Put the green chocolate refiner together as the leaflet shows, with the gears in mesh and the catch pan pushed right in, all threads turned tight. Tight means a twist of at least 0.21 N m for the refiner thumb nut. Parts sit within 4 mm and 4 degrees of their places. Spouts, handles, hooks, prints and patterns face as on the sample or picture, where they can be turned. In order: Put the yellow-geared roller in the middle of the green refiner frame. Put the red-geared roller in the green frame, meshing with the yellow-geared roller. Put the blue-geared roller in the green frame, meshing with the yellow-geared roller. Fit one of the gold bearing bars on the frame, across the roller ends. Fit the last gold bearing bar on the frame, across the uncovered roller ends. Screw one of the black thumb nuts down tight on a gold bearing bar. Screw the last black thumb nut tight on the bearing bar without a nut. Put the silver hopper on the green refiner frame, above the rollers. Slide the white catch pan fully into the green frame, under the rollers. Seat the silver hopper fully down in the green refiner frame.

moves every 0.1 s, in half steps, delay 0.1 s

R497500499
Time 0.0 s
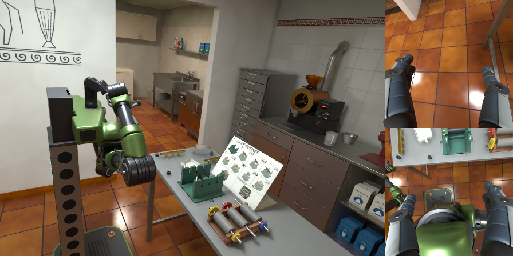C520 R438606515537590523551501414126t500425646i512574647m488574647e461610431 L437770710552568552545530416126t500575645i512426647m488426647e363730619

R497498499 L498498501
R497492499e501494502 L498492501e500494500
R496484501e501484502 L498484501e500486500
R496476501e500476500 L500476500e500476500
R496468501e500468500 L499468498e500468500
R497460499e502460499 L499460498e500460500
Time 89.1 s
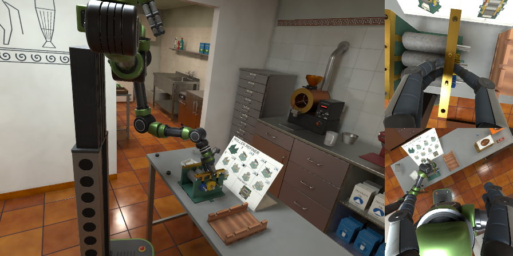C520 R467493471543590507513501401126t500425646i512574647m488574647e454498384 L541667534526594523552506415012t500514644i512486647m488486646e439618575

L496510501
L496512501
L496512501
L496512501
L498510501
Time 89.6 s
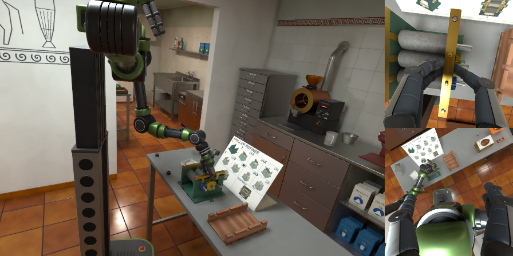C520 R467493471543590507513501401126t500425646i512574647m488574647e454498384 L541671534526594523552506415012t500514644i512486647m488486646e439618575

L498510501
L498508501
L496506501
hold
hold
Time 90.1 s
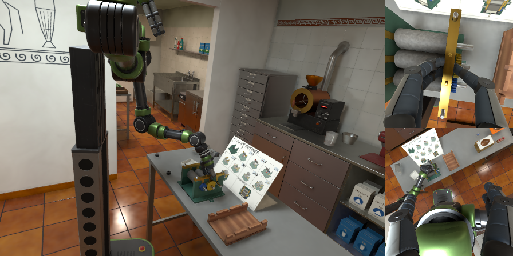C520 R466493471543590507513501401126t500425646i512574647m488574647e454498384 L541673534526594523552506415012t500514644i512486647m488486646e439618575

L498496501t500473486i500528485m500527485
hold
hold
hold
hold
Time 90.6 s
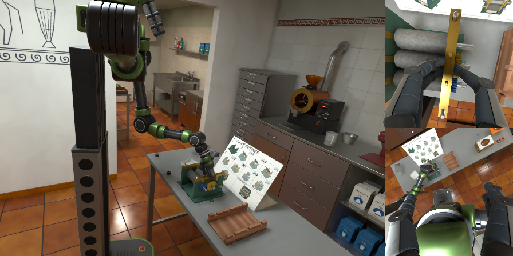C520 R467493471543590507513501401126t500425646i512574647m488574647e455498385 L541673534526594523552506415012t500514644i512486646m488486646e439618575

L496496501
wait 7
L498498501t500479490i500521490m500521490
L498500501t500493497i500508497m500508497
L498502501t500501500i500499500m500499500
Lt500502500i500498500m500498500
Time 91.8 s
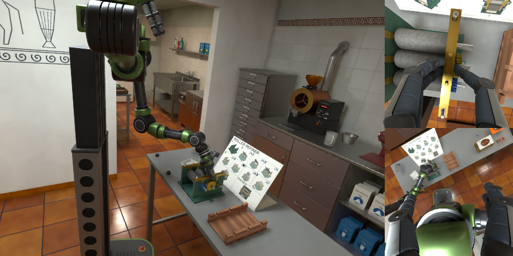C520 R467493471543590507513501401126t500425646i512574647m488574647e454498384 L541673534526594523552506415013t500515644i512486647m488486646e439618575

Lt500503500i500497500m500497500
L498502501t500504500i500497500m500497500
Lt500509501i500491500m500492500
Lt500507501
hold
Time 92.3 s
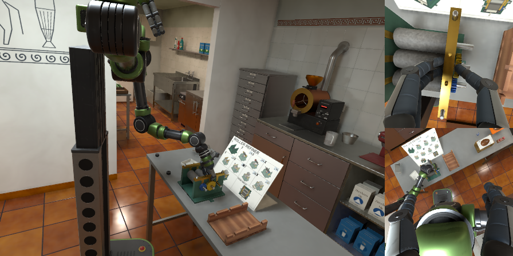C520 R467493471543590507513501401126t500425646i512574647m488574647e455498384 L541673534526594523552506415024t500521645i512480647m488480646e439618575

Li500498500
Lt500501500
hold
L498496501
L495482498
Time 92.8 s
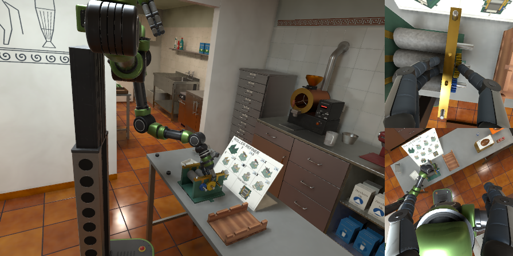C520 R466493471543590507513501401126t500425646i512574647m488574647e455498385 L541673534526594523552506415034t500526645i512475647m488475646e439618575

L490464495
L480436499499500503500
L471414508498502505500
L455398529493506511500
L441394549490508514500t500504500i500497500m500496500
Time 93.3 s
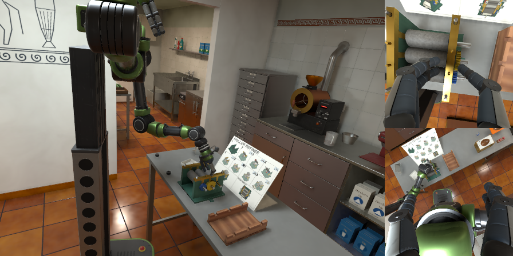C520 R467493471543590507513501401126t500425646i512574647m488574647e455498384 L538663534525594522551506414034t500526645i512475647m488475646e438618575

L425402570486510520500
L415418582485512523500t500503500i500497500
L406446592482514528500
L399472596483516530500
L396500600484516531500
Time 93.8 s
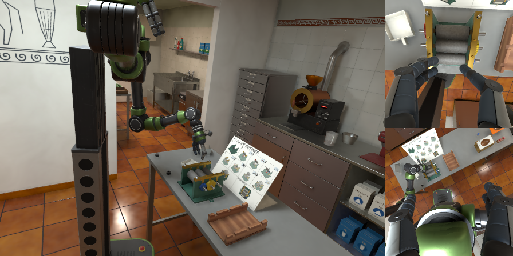C520 R466493471543590507513501401126t500425646i512574647m488574647e455498385 L522646548512599510544504410041t500530645i512472647m488471646e430620580

L396524600484516531500
L399546596486516531500
L403564590485514529500
L411580583487514528500
L419594576488512526500
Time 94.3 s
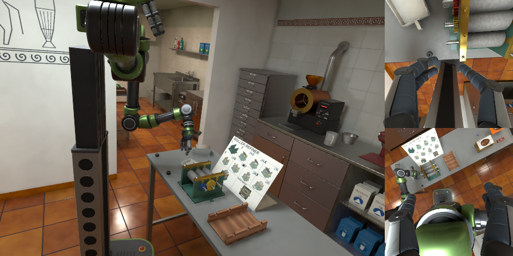C520 R466493471543590507513501401126t500425646i512574647m488574647e455498384 L502654567492600499533502406041t500530645i512472647m488471646e418620583

L426606567491512522500
L435614560492510520500
L444612550493508517500
L452602543495506515500
L465580532497506510500
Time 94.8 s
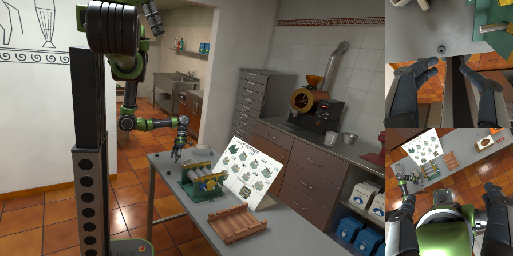C520 R466493471543590507513501401126t500425646i512574647m488574647e455498384 L488675580477597494526500403041t500530645i512472647m488471646e412619580

L475558524498504507500
L484532514
hold
L495504504
hold
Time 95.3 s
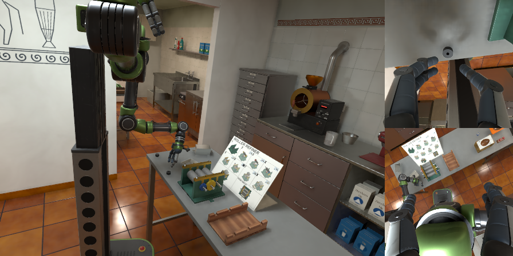C520 R466493471543590507513501401126t500425646i512574647m488574647e455498384 L484685583473596493524500403041t500530645i512472647m488471646e413619579

L499500503
hold
L499506503
L496518501
L492534501
L489552500
L487562500
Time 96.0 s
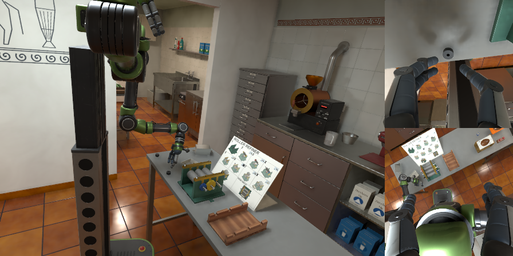C520 R466493471543590507513501401126t500425646i512574647m488574647e455498384 L483687583473596493524500403041t500530645i512472647m488471646e413619579

L487566498
L489560500
L491548499
L494534500
L494520500
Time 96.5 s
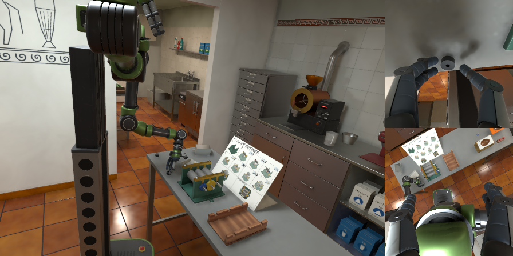C520 R466493471543590507513501401126t500425646i512574647m488574647e455498384 L481699583473596493524500403041t500530645i512472647m488471646e414619579

L496512501t500492500i500509500m500508500
Lt500488500i500513500m500511500
L496504501t500488500i500513500m500511500
Lt500498500i500502500m500501500
Lt500491496i500506497m500507497
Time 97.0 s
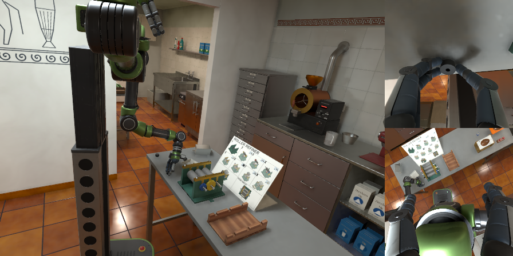C520 R466493471543590507513501401126t500425646i512574647m488574647e455498384 L481702583473596494524500403024t500520646i512480647m488479647e414619579

Lt500479489i500516493m500517493
Lt500469482i500525489m500526489
Lt500471484
L498500501i500525489m500527488
L498498501t500473486
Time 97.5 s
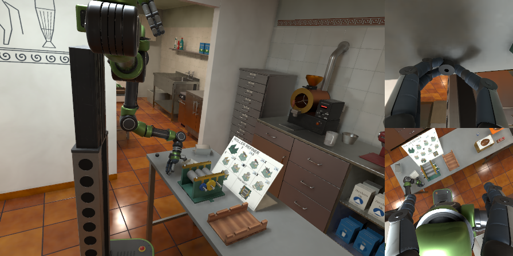C520 R466493471543590507513501401126t500425646i512574647m488574647e455498384 L481702583473596494524500403019t500516643i512481646m488480646e414619579

L498488501
L498474501t500475488i500524491m500525490
L499464503t500481491i500519493m500521492
L498460501500498500500t500482493i500518494m500519493
L498466501i500518493
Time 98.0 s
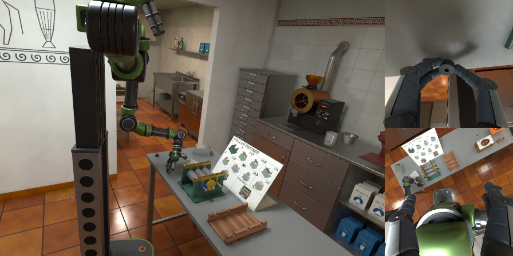C520 R466493471543590507513501401126t500425646i512574647m488574647e455498384 L481698583473596494524500403020t500517643i512481646m488480646e413619579

Lt500481492
L499490503
hold
hold
hold
hold
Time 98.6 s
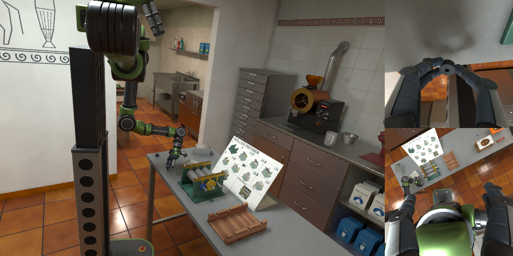C520 R466493471543590507513501401126t500425646i512574647m488574647e455498384 L481695583473596493525500403020t500518644i512482646m488480646e412619579

hold
L499502503
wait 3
L496492489500498500500
L490484474500494500500
L486470450500490500500
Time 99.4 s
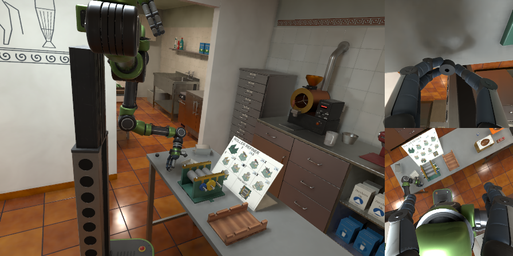C520 R466493471543590507513501401126t500425646i512574647m488574647e455498384 L481695583473596493525500403020t500518644i512482646m488480646e412619579

L485458429499486498500
L495446410499482498500
L507438397498478501500
L527434392498476501500t500478490i500520492m500522491
L542434393498476501500t500475488i500522491m500524490
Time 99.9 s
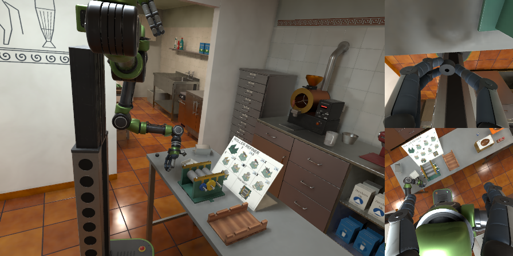C520 R466493471543590507513501401126t500425646i512574647m488574647e455498384 L480686568474596491534501406020t500518644i512482646m488480646e404618580

L556434397497476499500t500472485i500525489m500527488
L566434400497476499500
L573434403497476499500m500526488
L580438409497478499500
L588440415497478499500t500477490i500521492m500522491
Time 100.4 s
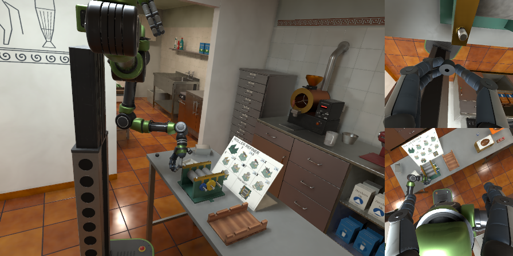C520 R466493471543590507513501401126t500425646i512574647m488574647e455498384 L491673547476596487549501413019t500517644i512482646m488481646e411619585

L595444421498480501500t500482492i500517493m500519492
L601446427500482500500
L604450435500484500500
L597464446499486498500
L584482457499488498500
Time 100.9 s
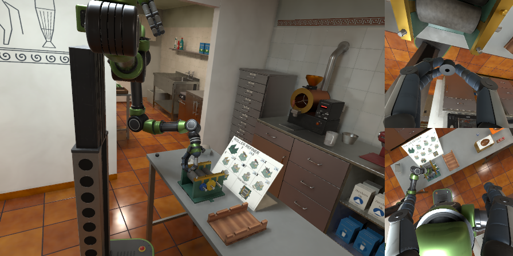C520 R466493471543590507513501401126t500425646i512574647m488574647e455498384 L511662530478596484561501421020t500518644i512482646m488481646e431620580

L558504473499490498500
L531518487
L511518496
hold
hold
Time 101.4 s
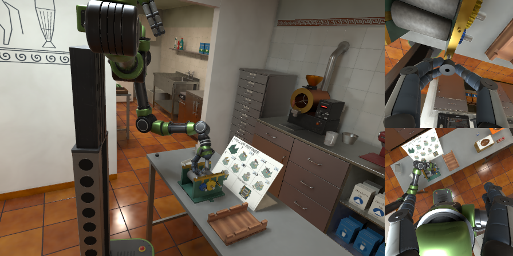C520 R467493471543590507513501401126t500425646i512574647m488574647e454498384 L523662524479596482566500424020t500518644i512482646m488481646e442618576

hold
hold
hold
L498500501502500499500
L498502501506500500500
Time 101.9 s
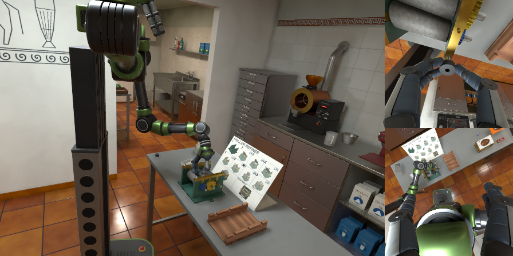C520 R467493471543590507513501401126t500425646i512574647m488574647e455498385 L523663524479596482566500425020t500518644i512482646m488481646e442618576

L498504501510500498500
L498506501510500498500
L500510500508500499500
L501512502
L499514503
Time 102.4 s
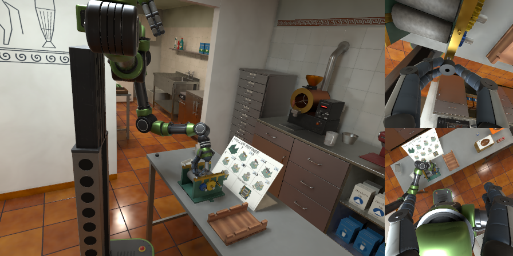C520 R466493471543590507513501401126t500425646i512574647m488574647e455498384 L523664524480597487566504425020t500518644i512482646m488481646e442618575

L499514503
L496514501
L496510501
hold
Lt500479491i500519492m500521491
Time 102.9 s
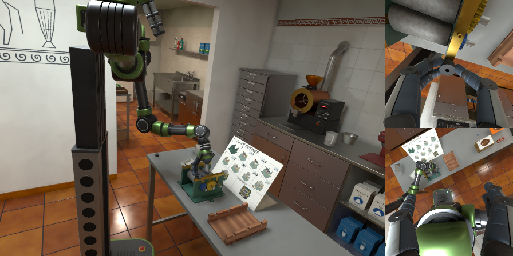C520 R466493471543590507513501401126t500425646i512574647m488574647e455498385 L523667524480597488566505425020t500518644i512482646m488481646e442618575

Lt500475489i500521491m500523490
Lt500472487i500524490m500526488
Lt500472486i500524489
Lt500481492i500516494m500518493
Lt500496499i500504499m500504499
L498500507501500497500t500501500i500499500m500499500
L499498522504500492500t500502500i500498500m500498500
L497496533506500487500
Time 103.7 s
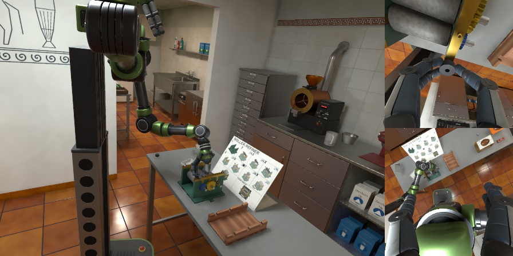C520 R466493471543590507513501401126t500425646i512574647m488574647e455498385 L523667524480597488566504425022t500519644i512481646m488480646e442618575

L490496536509502484500
L477498525511500483500
L466500506513500483500t500494498
L457502488511500483500t500490497
L458502473511500483500t500486497
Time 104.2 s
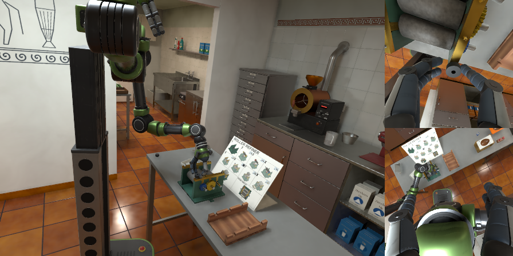C520 R467493470543590507513501401126t500425646i512574647m488574647e455497385 L522666527490599494566502424035t500531646i512480646m488479646e436619578

L466502464509500484500t500483496
L488500460t500482496
L512498464t500486496
L534498477501500497500t500495499i500499500
L545500494t500506502i500498500m500499500
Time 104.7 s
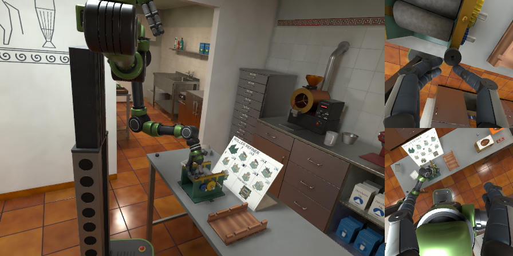C520 R466493471543590506513501401126t500425646i512574647m488574647e454497385 L518666521500600499566500425019t500514642i512480646m488479646e432619578

L550500514t500509503
L549500529t500508502i500507499
L540500541t500504501i500513498
L527500545i500514498m500505500
L506502547m500511499
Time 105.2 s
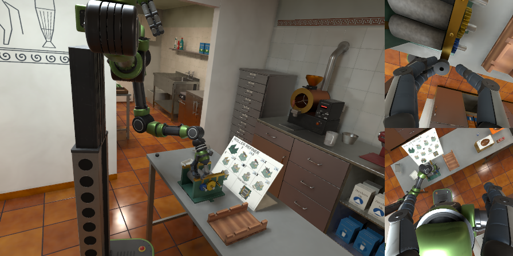C520 R466493471543590507513501401126t500425646i512574647m488574647e455498385 L525666523499600500566501425035t500522644i512473647m488468647e438618575

L483502542i500501500m500513498
L463500528i500498500m500510498
L452498509t500501501i500497501m500501500
L447498489t500502501i500497501m500497501
L450500473m500496501
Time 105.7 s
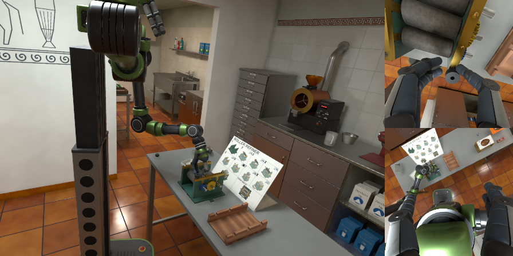C520 R467493471543590507513501401126t500425646i512574647m488574647e455498384 L524666529500600500566500425027t500524645i512479646m488481646e433619578

L452502462t500495499
L465502457t500489498
L491502458t500487497
L516500462t500491498
L537500478t500499500
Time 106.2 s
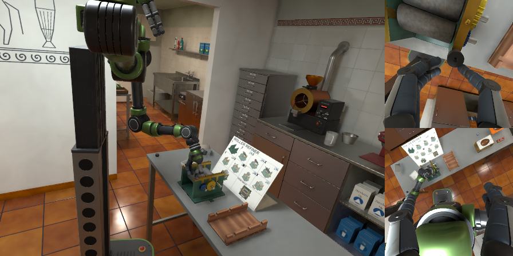C520 R466493470543590507513501401126t500425646i512574647m488574647e454498384 L517666522500600500566500425030t500524645i512477647m488477646e431620579

L545500494t500503501m500499500
L548500515
L547500530i500507499
L540500539i500512498
L526500544i500513498m500505499
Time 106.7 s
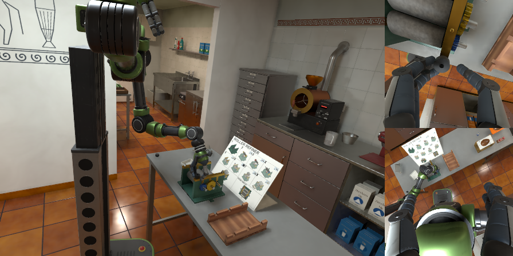C520 R466493471543590507513501401126t500425646i512574647m488574647e455498385 L524667521499600500566501425037t500524645i512468648m488472647e437619575

L506500547i500507499m500511499
L483500542i500501500m500512498
L463500528i500498500
L452498509i500497501m500501500
L447498487m500498500
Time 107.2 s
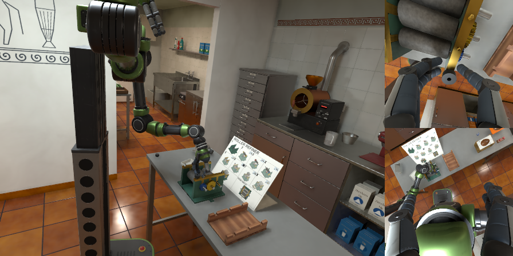C520 R467493471543590507513501401126t500425646i512574647m488574647e455498385 L525667529500600500566500425029t500524645i512479646m488479646e435619578

L450498473
L454502461
L468502458t500489498
L491500458t500488498m500499501
L516500462t500492498
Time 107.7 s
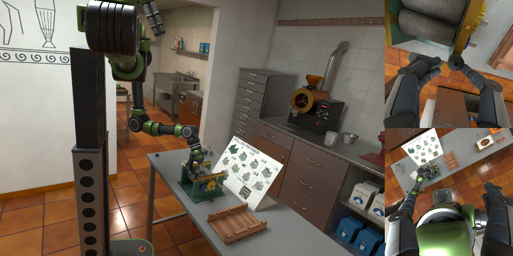C520 R467493470543590507513501401126t500425646i512574647m488574647e454498384 L518667524500600500566500425035t500529646i512477647m488477646e430620579

L536498476t500499500
L545500494t500502501
L548500515
L547500530i500508498
L540500539t500501500i500512498
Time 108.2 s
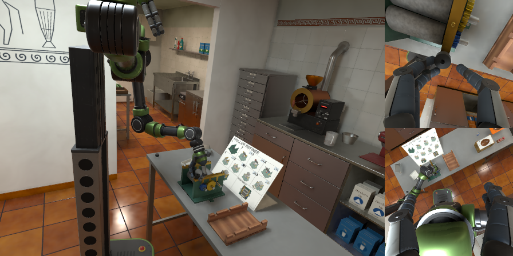C520 R466493471543590507513501401126t500425646i512574647m488574647e455498385 L523667520499600500566500425036t500524646i512467648m488476647e436619575

L527498545i500513498m500506499
L504500547m500511498
L482500543i500501500m500512498
L463500528i500497500m500507498
L452498509m500501500
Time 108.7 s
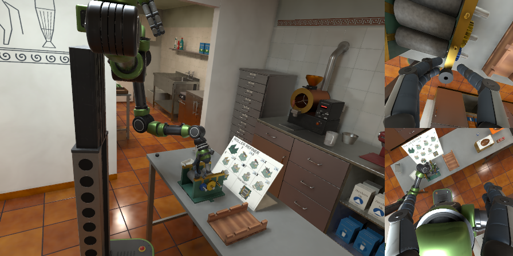C520 R467493471543590507513501401126t500425646i512574647m488574647e455498384 L527667528500600500566500425029t500524646i512480646m488477647e436619577

L448498487m500498500
L452498473
L454502461
L468502458t500488498
L491502458t500487497
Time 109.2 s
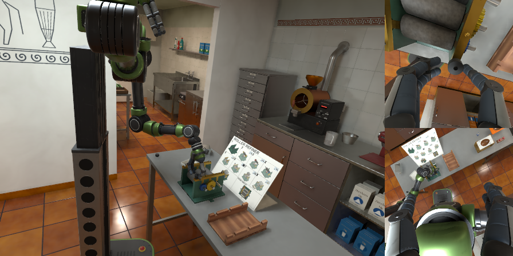C520 R467493471543590507513501401126t500425646i512574647m488574647e454498384 L519667525500600499566499425040t500533647i512476646m488477646e430620579

L512500462t500491498
L518498474t500499500
Lt500503501
hold
L499498498i500502500
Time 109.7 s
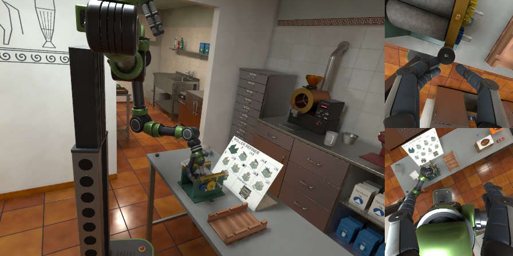C520 R466493471543590507513501401126t500425646i512574647m488574647e455498385 L519667519500600500566500425030t500522645i512475647m488477646e434619577

Li500504500
hold
L510500503i500505499
L526500508i500506499
L540500515
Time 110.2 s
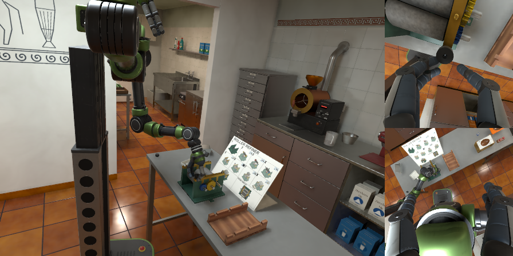C520 R466493471543590507513501401126t500425646i512574647m488574647e455498385 L519667519500600500566500425032t500524645i512473647m488477646e434619576

L548500527i500509498
L545500537i500514497
L537500542i500517497
L519500546i500514497m500508499
L493500545i500503500m500511499
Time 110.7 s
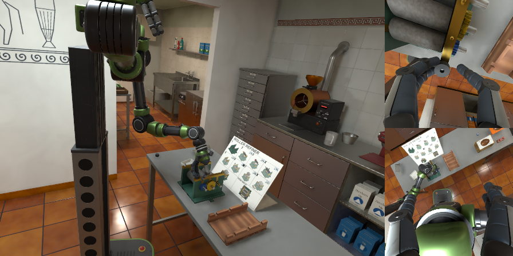C520 R466493471543590507513501401126t500425646i512574647m488574647e455498384 L526667524499600500566500425034t500524645i512478646m488468647e438618575

L470500534i500496501m500510499
L456500518i500494502m500503500
L451498499i500495501m500499500
L448498480
L452502466
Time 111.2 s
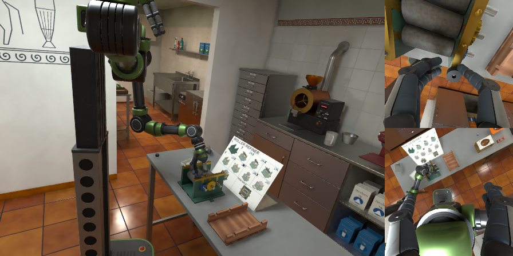C520 R467493471543590507513501401126t500425646i512574647m488574647e454498384 L523667529500600499566499425033t500527646i512478647m488478647e432619579

L459502457t500491498
L479502459t500487498
L505500460t500489498
L528498471t500497499
L541500485t500502500
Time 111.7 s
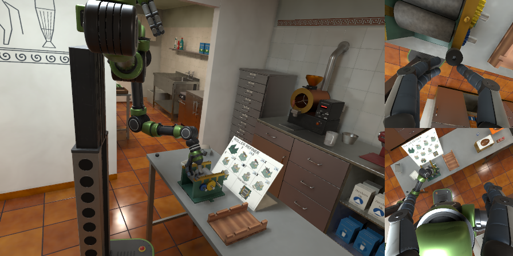C520 R466493471543590507513501401126t500425646i512574647m488574647e454497384 L517667521500600500566500425029t500522645i512477647m488477647e431619578

L546500504
L549500523
L545500535i500510499
L535500543i500514498
L517500547i500511498m500508499
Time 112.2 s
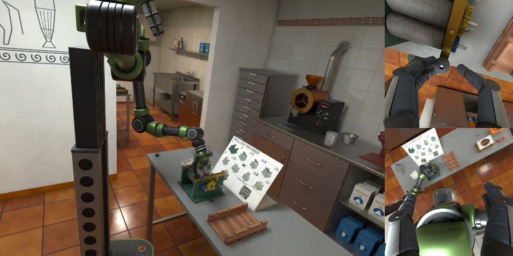C520 R466493471543590507513501401126t500425646i512574647m488574647e455498385 L525667522499600500566501425038t500524645i512470648m488469648e438618575

L494500547i500503499m500512498
L472500536i500498500m500510498
L457500518m500503499
L450498497m500499500
L448498480
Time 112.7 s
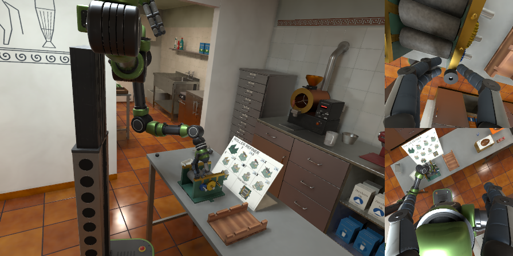C520 R467493471543590507513501401126t500425646i512574647m488574647e455498384 L525667529500600499566500425029t500524645i512478646m488479646e434619578

L452500466
L457502458t500491499
L475502456t500488498
L499500456t500488498
L524498468t500495499
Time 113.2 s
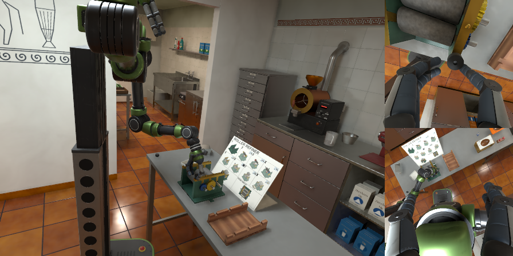C520 R467493471543590507513501401126t500425646i512574647m488574647e454498384 L517667523500600500566500425033t500527646i512477646m488477646e430620579

L541498485t500501500
L547500506
L551500524t500503501i500503500
L548500540i500509499
L543500548i500514498
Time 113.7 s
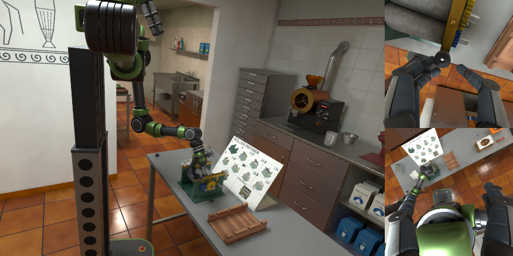C520 R465493470543590507513501401126t500425646i512574647m488574647e455498385 L522667520499600500566501425035t500524645i512466648m488477646e437619575

L526500554i500516498
L511500560i500515497m500503500
L496500555m500503500
L478500533i500502499
L459502504i500496501
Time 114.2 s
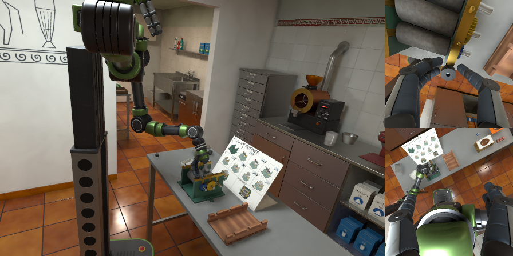C520 R465493470543590507513501401126t500425646i512574647m488574647e455497385 L525667528500600500567500425029t500525646i512482645m488476647e435619577

L449498478i500494501m500499500
L450498461m500499500
L451500448t500496499
L461500440t500494498
L476500434t500492498
